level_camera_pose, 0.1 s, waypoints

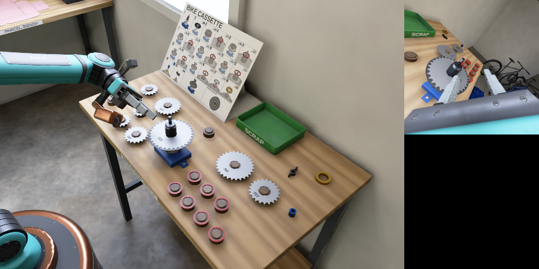R -156 625 754, 73 26 -63, -23 -77 -59, 56. Base. Camera 789, 0 69 73, 100 0 0
R461656439573526437477423441056 B500500500

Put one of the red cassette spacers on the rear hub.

R467651432554545429444457429056 B499500500
